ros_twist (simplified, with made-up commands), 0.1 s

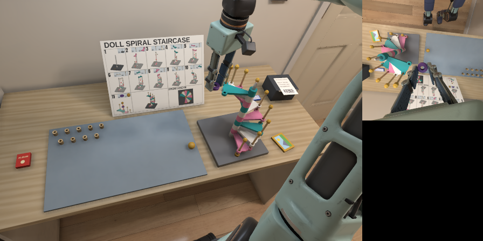R 457 -229 321, 1 1 -100, -16 99 1, 31. Base. Camera 62 152 770, 52 -37 -77, -47 -88 10

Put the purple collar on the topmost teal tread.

twist: {linear: {x: -0.063, y: -0.248, z: 0.089}, angular: {x: 0.00, y: 0.02, z: -0.19}}
gripper: {position: 0.026}
cmd_vel: {linear: {x: 0.000, y: 0.000}, angular: {z: 0.00}}
